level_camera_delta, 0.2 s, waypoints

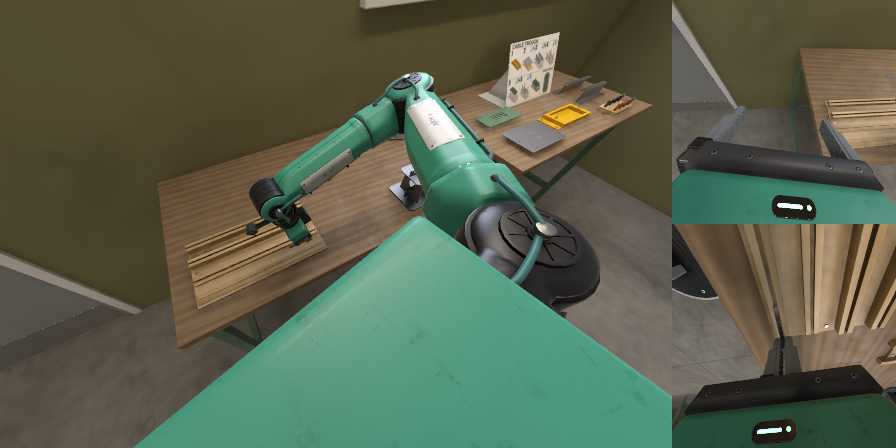R -85 558 361, 27 95 16, -49 -1 87, 4. L -596 333 75, -26 63 73, 95 5 30, 110. Base. Head -41 54. Camera 632, 0 81 59, 100 0 0

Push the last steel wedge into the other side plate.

R532488534500500500496 L501500500500500500500 B500500500
